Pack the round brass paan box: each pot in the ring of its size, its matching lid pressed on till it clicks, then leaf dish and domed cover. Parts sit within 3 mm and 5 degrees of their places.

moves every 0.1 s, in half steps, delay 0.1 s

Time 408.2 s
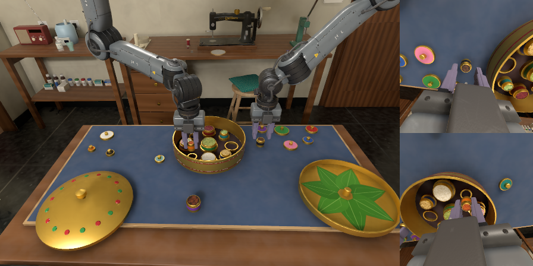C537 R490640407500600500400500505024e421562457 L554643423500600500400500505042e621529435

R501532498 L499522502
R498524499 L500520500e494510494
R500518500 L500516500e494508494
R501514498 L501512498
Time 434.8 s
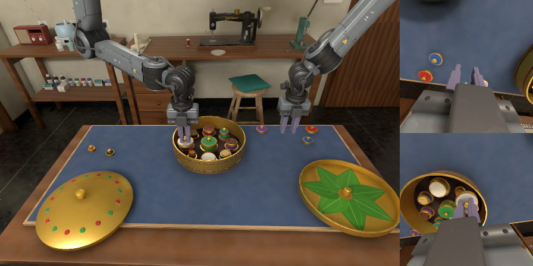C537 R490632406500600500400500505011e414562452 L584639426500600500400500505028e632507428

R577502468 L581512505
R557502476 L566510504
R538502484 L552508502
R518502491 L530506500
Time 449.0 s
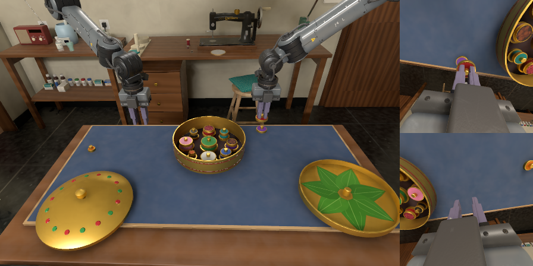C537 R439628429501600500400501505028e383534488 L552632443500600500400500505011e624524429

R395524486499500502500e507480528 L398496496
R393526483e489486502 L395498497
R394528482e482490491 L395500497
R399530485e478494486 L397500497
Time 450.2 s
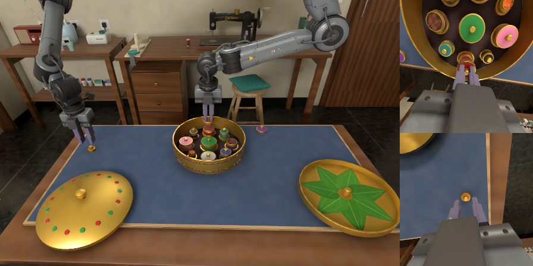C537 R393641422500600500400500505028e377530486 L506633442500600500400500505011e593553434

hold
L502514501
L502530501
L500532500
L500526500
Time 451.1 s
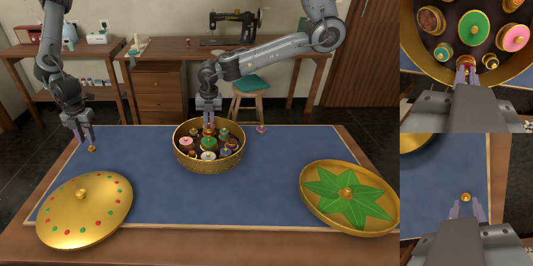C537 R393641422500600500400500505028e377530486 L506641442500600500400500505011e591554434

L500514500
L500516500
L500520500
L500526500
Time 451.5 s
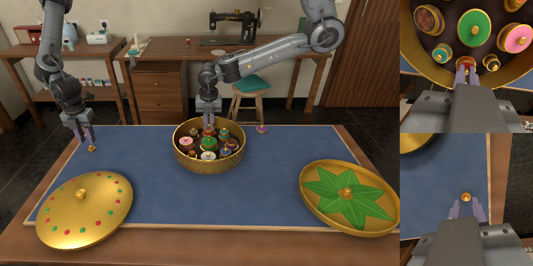C537 R393641422500600500400500505028e377530486 L506643442500600500400500505011e590554434

L500528500
L500526500
L500516500
L500504500500500500512
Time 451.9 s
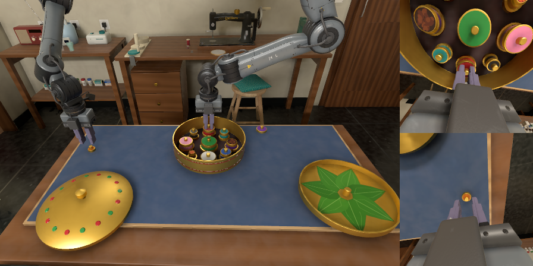C537 R393642422500600500400500505028e377530486 L506643442500600500400500504011e590554434

L500500500
hold
R500500500
hold
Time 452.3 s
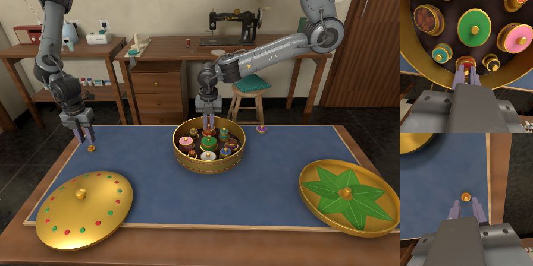C537 R393641422500600500400500505028e377530486 L506643442500600500400500504023e590554434

L500500500
L500498500
L502486501
L504468501
L518454502
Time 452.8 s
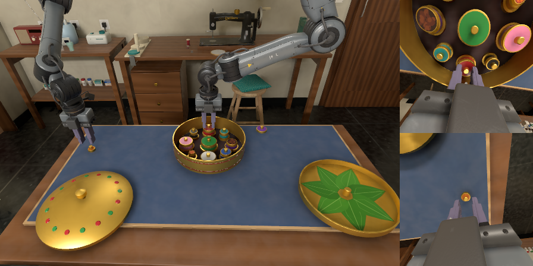C537 R393641422500600500400500505028e377530486 L506639442500600500400500504023e592554434

L539448503500500500505
L570460506
L593480507e573446462
L605498510e569440455
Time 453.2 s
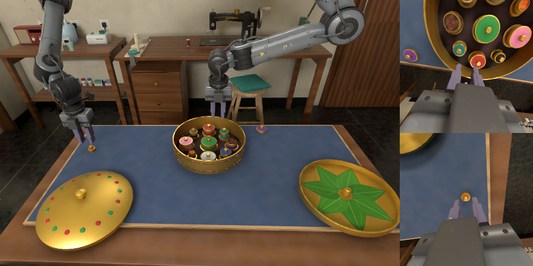C537 R393641422500600500400500505028e377530486 L521630443500600500400500504028e605545429

L605512508
L604524511
L602530513
L597532509e538452501
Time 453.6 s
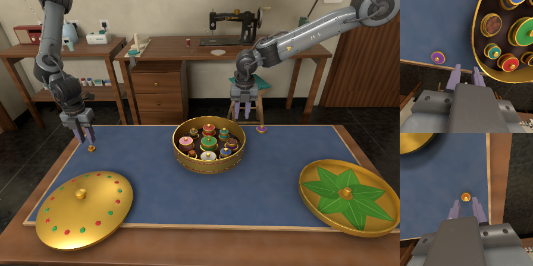C537 R393641422500600500400500505028e377530486 L544635445500600500400500504028e618531426

L588532508
L570528506
L549522507
L525512502
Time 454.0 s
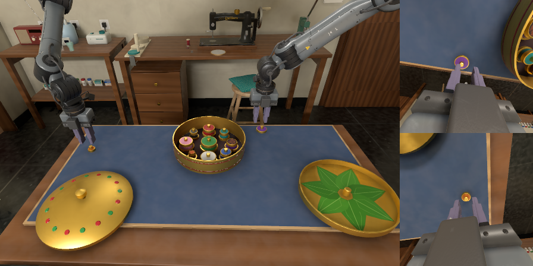C537 R393641422500600500400500505028e377530486 L560641447500600500400500505028e623524427

L509504499
hold
hold
L497514501
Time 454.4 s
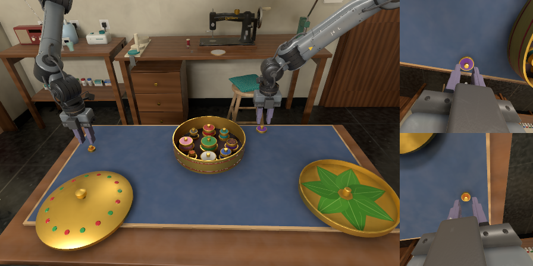C537 R393641422500600500400500505028e377530486 L561641447500600500400500504028e623524427

L497528501
L499530502
L501526503
L499520502
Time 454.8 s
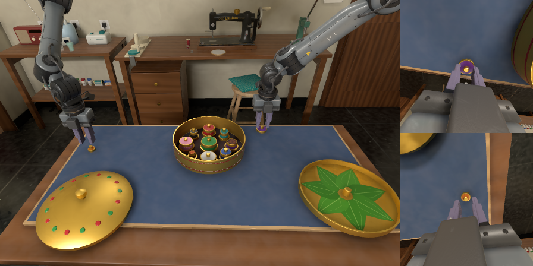C537 R393641422500600500400500505028e377530486 L561648447500600500400500505028e621528427

L498514499
L501508498
hold
hold
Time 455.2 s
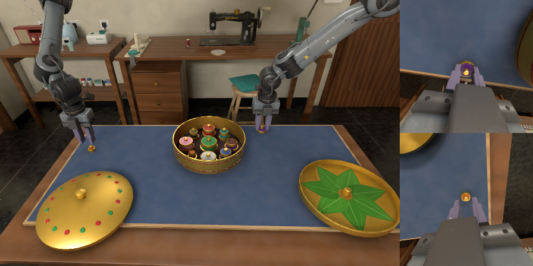C537 R393641422500600500400500505028e377530486 L561650447500600500400500504028e620529427

L498500499500500500472
hold
L500500500
hold
hold
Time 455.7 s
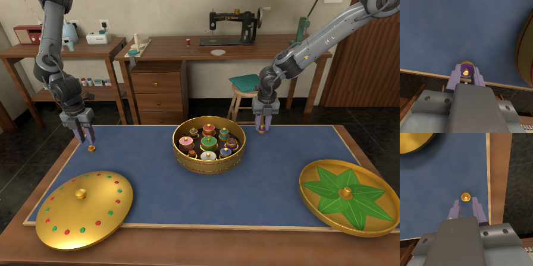C537 R393641422500600500400500505028e377530486 L561650447500600500400500504014e620529427

hold
L500496500
L498482499
L494466494e509484493
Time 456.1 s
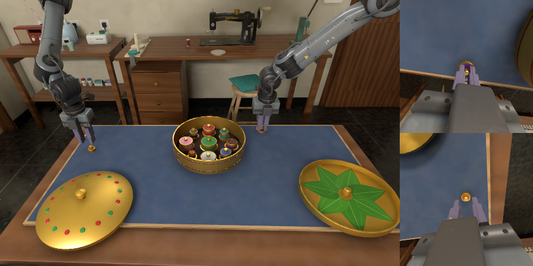C537 R393641422500600500400500505028e377530486 L561649447500600500400500505011e621528427

L479450482
L461442467
L442446454
L431458444
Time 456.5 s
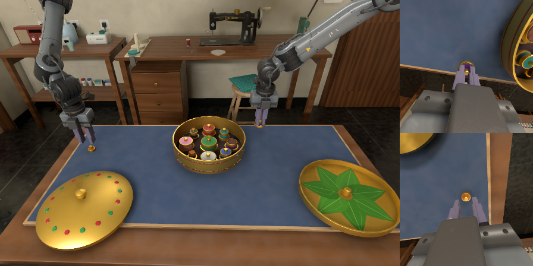C537 R393641422500600500400500505028e377530486 L554638442500600500400500504011e622525425

L422472438
L420482438
L424492439e447560488
L432500446e441562492
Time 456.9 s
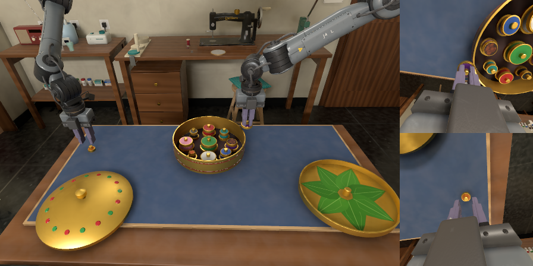C537 R393641422500600500400500505028e377530486 L537632428499600500400499504011e613535421

L449502459e448548496
L466504475
L485504488
hold
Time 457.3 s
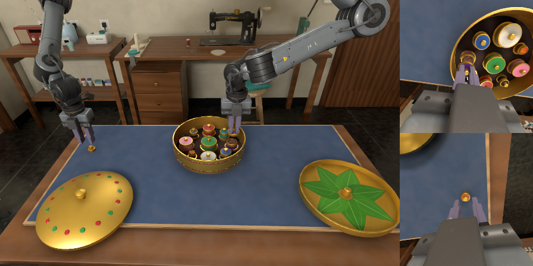C537 R393641422500600500400500505028e377530486 L527632420500600500400500504011e605543421

hold
hold
R500504500 L500518500
R502510501 L498536499
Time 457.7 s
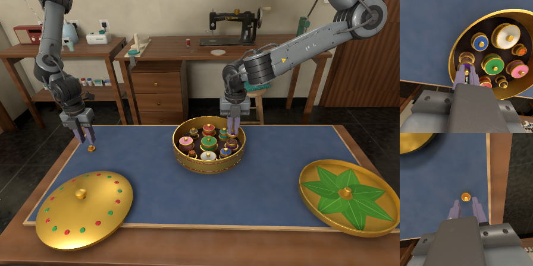C537 R393642422500600500400500505028e377530486 L527633420500600500400500504011e605543420

R501514503 L498534499
R501516503 L500526500
R502516501 L499518502
R502516501 L500514500
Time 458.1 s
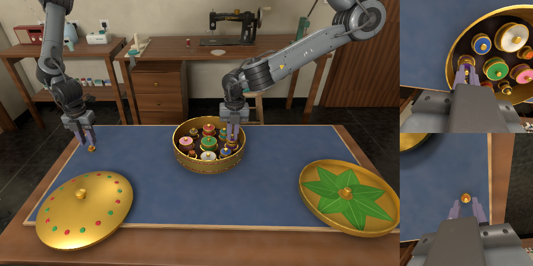C537 R393645423500600500400500505028e378532485 L527640420500600500400500504011e604544419

R502516501 L500512500
R502514501 L500512500
R500510500 L500514500
R498508499 L500516500
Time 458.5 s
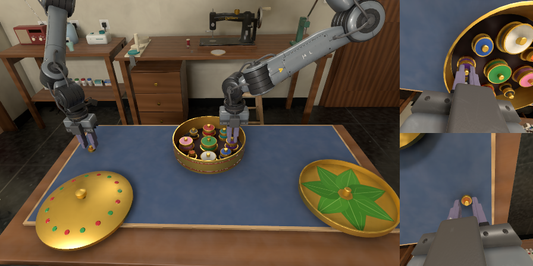C537 R394648423500600500400500505028e379533485 L527642420500600500400500504011e603544419

R498508499 L500522500
L500526500
L500528500
R496500501 L500526500
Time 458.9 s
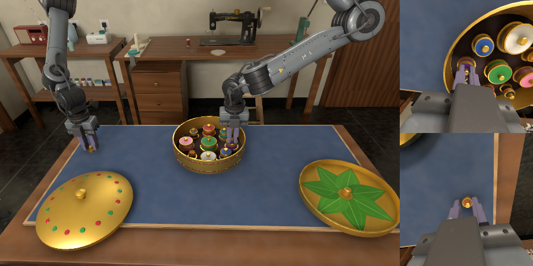C537 R394650423500600500400500505028e379534484 L527643420500600500400500505011e603544419

L500514500e495502490
L500502500
R497498501 L500500500
hold
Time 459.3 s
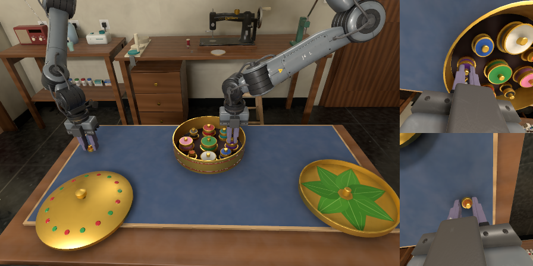C537 R393650423500600500400500505028e379534484 L527643420500600500400500505011e603544418

hold
R500500500500500500472 L500500500500500500511
hold
hold
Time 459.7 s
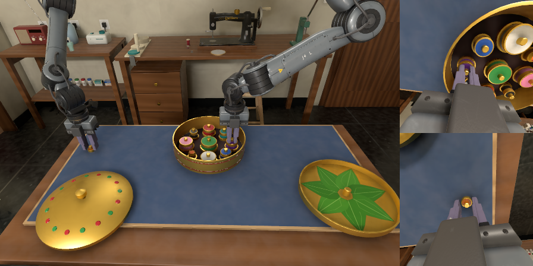C537 R393649423500600500400500505028e379534484 L527643420500600500400500505011e603544418

hold
hold
hold
hold
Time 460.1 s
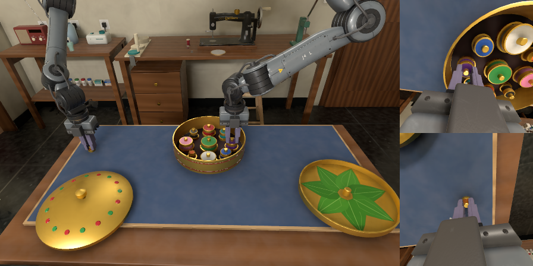C537 R393649423500600500400500505011e379534484 L527643420500600500400500504022e603544418

hold
R501498498 L500498500
R507484498 L501482498
R516468497 L506464496
R541456493 L528454482
R570454489 L551452465500500500512
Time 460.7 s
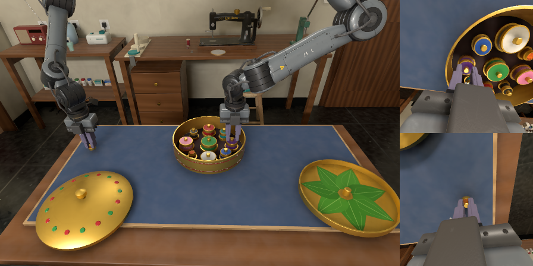C537 R396644422500600500400500505011e379532486 L528637419499600500400499505022e607541419

R592460486 L574462448
R602468483 L583478438
R604476482 L587490435
R604482482 L587496433e542442489
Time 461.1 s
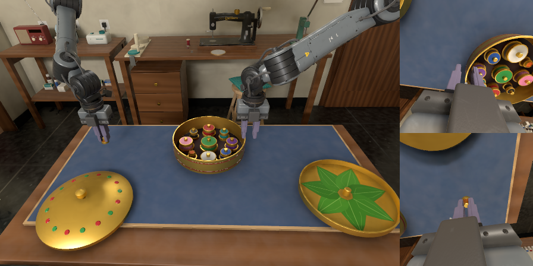C537 R416636419500600500400500505011e387538487 L544630407499600500400499504034e618529419

R606486482 L589500434e536444489
R607488481 L589504434
R606490482 L587508435
R606492482 L587512435
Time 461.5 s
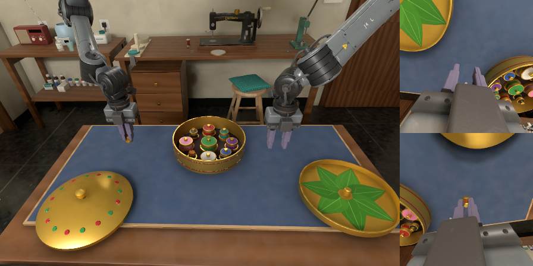C537 R440633415500600500400500505011e393546480 L564630392500600500400500504034e624518417

R606494482 L587514435
R606496482 L589514436
R608498483 L588516438
R608500483501500498500 L586518437
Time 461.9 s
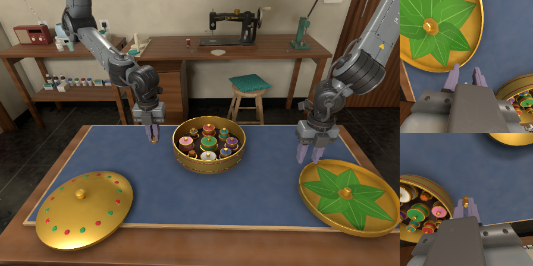C537 R464632411499600500400499505011e400555465 L584633378499600500400499504034e626514416

R601502485 L581516440
R592502486 L573516445
R570502489 L557514459
R548502491 L540510472
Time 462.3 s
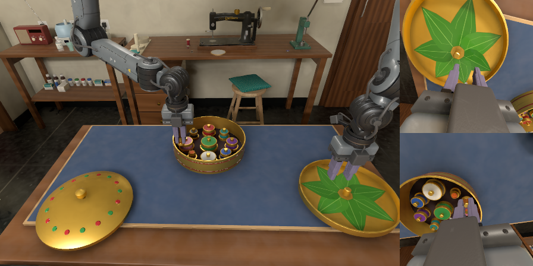C537 R485632407500600500400500505011e411561454 L601637365499600500400499504034e625516413

R522502497 L517506487
R506502500
hold
L500500500
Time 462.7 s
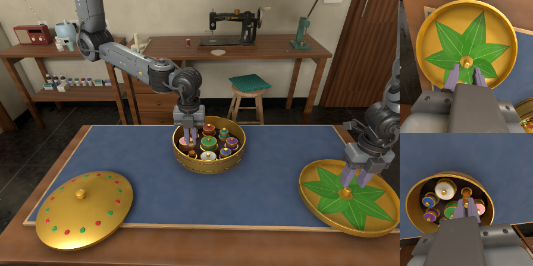C537 R490633407500600500400500505011e414562452 L604638363499600500400499504034e624516412

R500502500
R500518500 L500504500
R500536500 L500512500
R500534500 L500518500
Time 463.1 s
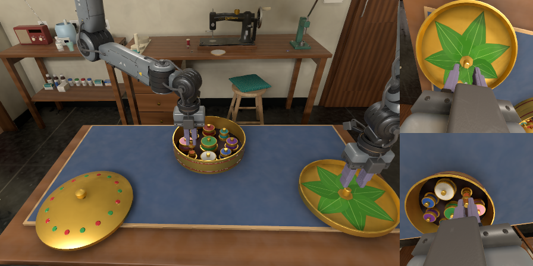C537 R490635407500600500400500505011e414562451 L604639363500600500400500504034e624517412

R500526500 L500520500
R500518500 L497520501
R500514500 L499520502
R500512500 L500518500
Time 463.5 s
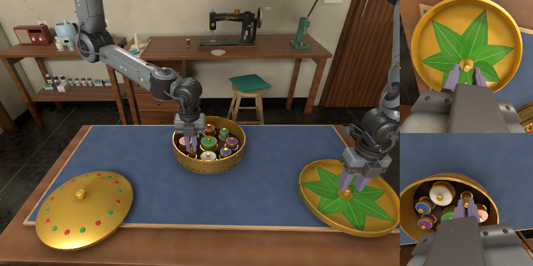C537 R490641407500600500400500505011e414562450 L604643363500600500400500504034e622520411

R500512500 L500516500e493506491
R500514500e498500487 L500514500
R500518500 L501512498
R500524500 L500508500
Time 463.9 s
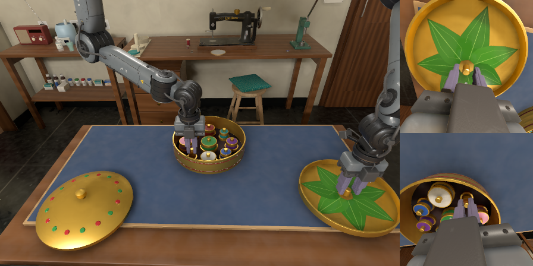C537 R490643407500600500400500505011e414562448 L604647363499600500400499504034e620521410

R500528500 L502506501
R500528500
R500526500
R500514500
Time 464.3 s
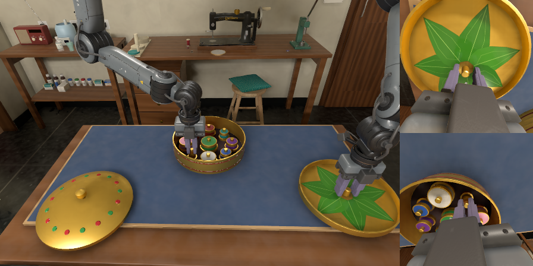C537 R490643407500600500400500505011e415562448 L604648363499600500400499504034e619522410

R498504499500500500511 L505496498501500498466
R500500500
hold
hold
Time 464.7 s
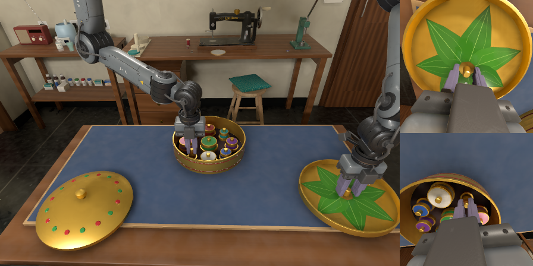C537 R490643407500600500400500505011e414562448 L604648362500600500400500504034e620522410

hold
hold
R498498499 L499498502
R500488500 L494486504
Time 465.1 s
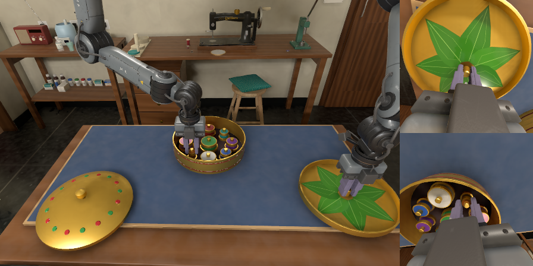C537 R490643407500600500400500505022e414562448 L604648363500600500400500504017e620522410

R500474500 L487470508
R493460495 L468458518
R483450488 L444452531
R463450478 L426458542
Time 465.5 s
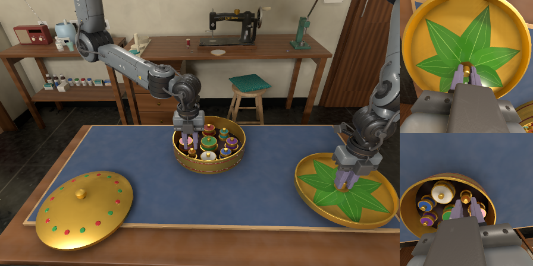C537 R488634406500600500400500505022e413561452 L597640367501600500400501504017e624517413

R446458466500500500521 L419468548
R434470458 L414474550
R429480454 L412478550
R428486451 L412482550
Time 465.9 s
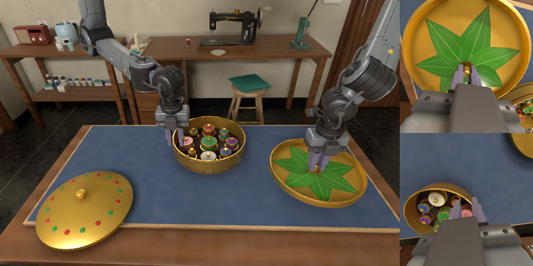C537 R474627397500600500400500505041e414560462 L578634378501600500400501504017e624518416

R426490452 L412486550e487520495
R426496452 L412488551e482526491
R426498451 L412488551
R426500451 L412490551
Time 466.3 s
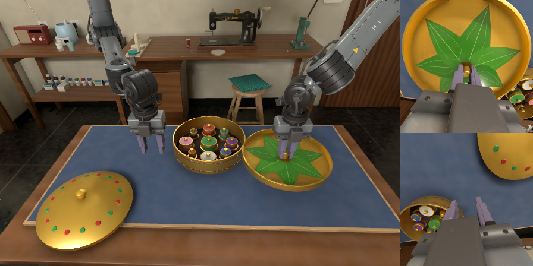C537 R458625386501600501400500504043e421560466 L558631390501600500400501504017e620524415

R426500451 L412492551
R424502450 L412492551
R424504452 L412492551
R426504452 L412494551
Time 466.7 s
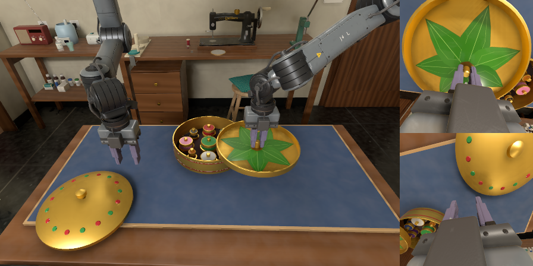C537 R441626375501600500400501504043e429561462 L539630401501600500400501504017e611535414

R426504451 L412496551e437556497
R426504451 L412496551e430556499
R428504453 L412496550
R434504458 L417496549
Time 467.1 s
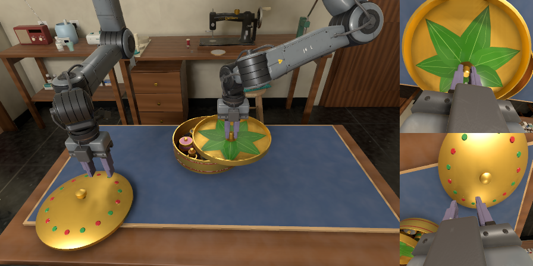C537 R424627365501600500400501504043e431563452 L519629413500600500400500504017e595548415

R444506465 L424496545
R459504473 L443498535e444534531
R469502479 L462498523e466524537
R485502488 L483498511e485514524
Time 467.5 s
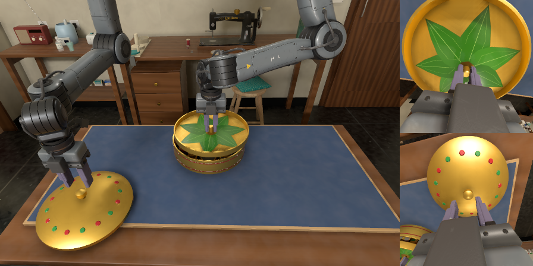C537 R414628358500600500400500505043e429563444 L506629421500600500400500504017e582556421

Le499504508
hold
hold
R500510500 L500506500
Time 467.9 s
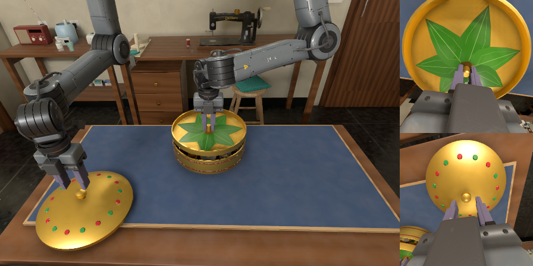C537 R414628358500600500400500505043e429563444 L505629421500600500400500504017e581557422

R502522501 L500516500
R502528501 L501516498
R502528501 L503512499
R500524500 L502508501
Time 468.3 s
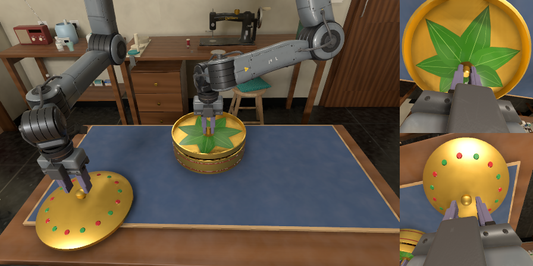C537 R414633358500600500400500505043e425563444 L505633421500600500400500504017e583555419

R500520500 L500506500
R500514500 L500504500
R501510498 L500504500
hold
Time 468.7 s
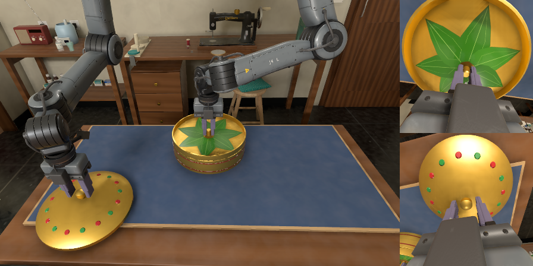C537 R414637358500600500400500505043e423563443 L505634421500600500400500504017e583555418

L500500500
R500500500500500500460 L500502500500500500512
R500500500500500500460
R500500500500500500460
R500500500500500500460
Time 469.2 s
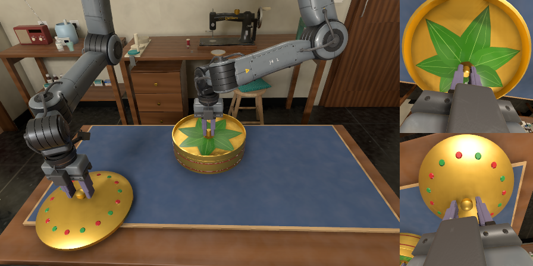C537 R414637358500600500400500505034e423563443 L505634421500600500400500504017e583555417

hold
hold
R500496500
R503484503 L500490500
R509466505 L500480500
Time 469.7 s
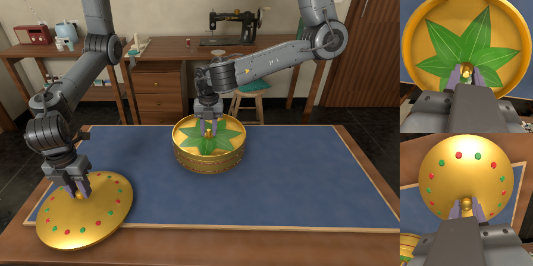C537 R414637358500600500400500505027e424563444 L506634421500600500400500504029e583555418

R524450515 L497472501e492512542
R543438528 L501468498e487518567
R561442543 L515472499e495514573
R571454551 L529478497498500499540e507506570
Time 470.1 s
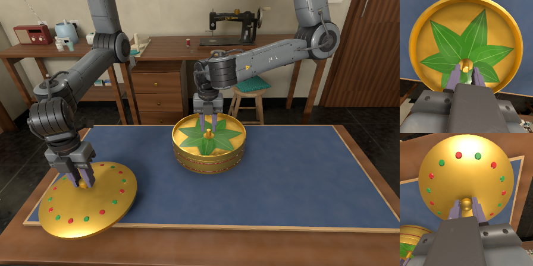C537 R421626363500600500400500505027e432563452 L506628421500600501400500504029e582558431

R579464553 L545482493498500499540e525494560
R581470554 L558486491500500500540e543482545
R582474555 L566488487500500500540e563470527
R583478553 L570490487498500499540e574458513
